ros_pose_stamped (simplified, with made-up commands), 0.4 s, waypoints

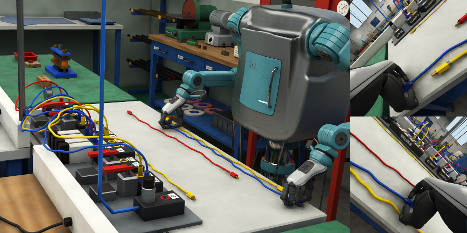R 263 -358 -4, -5 0 -100, 100 0 -5, 10, tips 18 29 106, 18 64 107, 6 43 74. L 247 387 -4, -4 0 -100, -100 -7 4, 13, tips 17 -27 107, 18 -66 107, 6 -43 75. Base. Camera 1220 1417 633, -46 -84 -28, -88 46 6
right_pose: {position: {x: 0.2631, y: -0.3579, z: -0.0042}, orientation: {x: -0.706, y: -0.708, z: 0.015, w: 0.017}}
right_gripper: {position: 0.0099}
right_thumb: {thumb_x: 0.0178, thumb_y: 0.0288, thumb_z: 0.1062}
right_index: {index_x: 0.0179, index_y: 0.0643, index_z: 0.1068}
right_middle: {middle_x: 0.0062, middle_y: 0.0432, middle_z: 0.0742}
left_pose: {position: {x: 0.2473, y: 0.3873, z: -0.0040}, orientation: {x: 0.733, y: -0.680, z: -0.014, w: 0.015}}
left_gripper: {position: 0.0129}
left_thumb: {thumb_x: 0.0173, thumb_y: -0.0267, thumb_z: 0.1067}
left_index: {index_x: 0.0175, index_y: -0.0662, index_z: 0.1072}
left_middle: {middle_x: 0.0064, middle_y: -0.0431, middle_z: 0.0745}
base: {forward: 0.0000, left: 0.0000, turn_left: 0.000}

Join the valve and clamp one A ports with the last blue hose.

right_pose: {position: {x: 0.2632, y: -0.3577, z: -0.0073}, orientation: {x: -0.706, y: -0.707, z: 0.017, w: 0.018}}
right_gripper: {position: 0.0040}
right_thumb: {thumb_x: 0.0178, thumb_y: 0.0338, thumb_z: 0.1062}
right_index: {index_x: 0.0177, index_y: 0.0607, index_z: 0.1077}
right_middle: {middle_x: 0.0059, middle_y: 0.0433, middle_z: 0.0735}
left_pose: {position: {x: 0.2467, y: 0.3876, z: -0.0074}, orientation: {x: 0.733, y: -0.680, z: -0.018, w: 0.019}}
left_gripper: {position: 0.0073}
left_thumb: {thumb_x: 0.0173, thumb_y: -0.0318, thumb_z: 0.1067}
left_index: {index_x: 0.0173, index_y: -0.0628, index_z: 0.1090}
left_middle: {middle_x: 0.0064, middle_y: -0.0432, middle_z: 0.0746}
base: {forward: 0.0001, left: 0.0000, turn_left: 0.000}
